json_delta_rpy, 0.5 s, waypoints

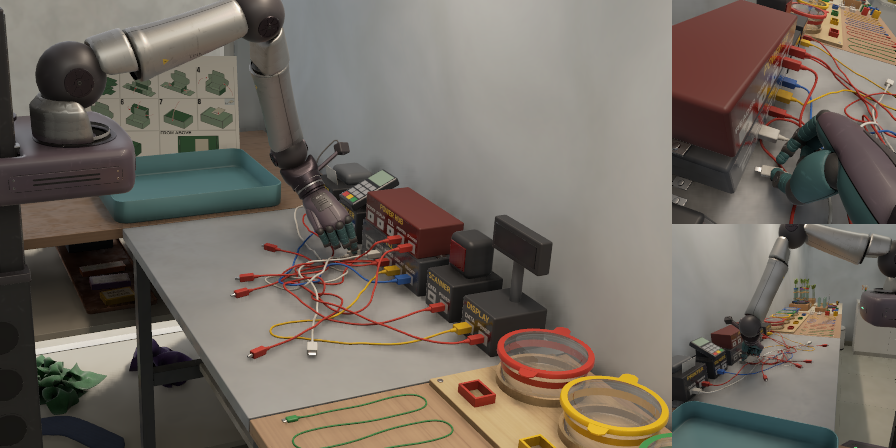R 613 21 29, 42 -3 -91, -6 -100 0, 0, tips 16 37 123, 16 58 124, 7 43 67, -10 40 60, -21 40 54. Base. Camera -230 -1652 799, 41 84 -36, 91 -42 4

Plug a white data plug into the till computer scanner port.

{"arm": {"position": {"x": 3.1, "y": 4.2, "z": 0.3}, "rotation": {"roll": -0.1, "pitch": 0.1, "yaw": 6.5}, "grip": 0.16, "thumb": {"thumb_x": -1.3, "thumb_y": -11.7, "thumb_z": 0.9}, "index": {"index_x": -0.7, "index_y": 10.1, "index_z": 1.3}, "middle": {"middle_x": -0.7, "middle_y": 0.1, "middle_z": 6.2}, "ring": {"ring_x": 0.0, "ring_y": -0.5, "ring_z": 4.8}, "little": {"little_x": 0.0, "little_y": -0.7, "little_z": 5.4}}}
